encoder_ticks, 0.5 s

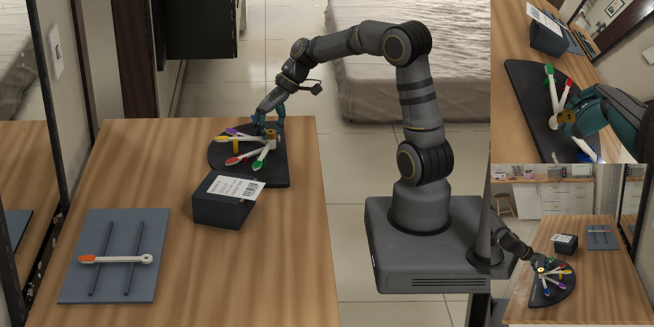R joints 63 12 17 104 38 57 -91, 406 -227 908, 0 0 -100, 91 42 0, 26, tips 13 19 105, 20 57 105, 5 59 105. Torso joints 431. Base. Camera 398 1547 1852, 4 -86 -50, -100 -2 -3
2767,2187,2242,3235,2480,2701,1012,26,13,19,105,20,57,105,5,59,105,431,0,0,2048

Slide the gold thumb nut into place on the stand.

2781,2180,2234,3244,2485,2712,992,7,15,42,98,18,46,102,4,48,102,431,0,0,2048
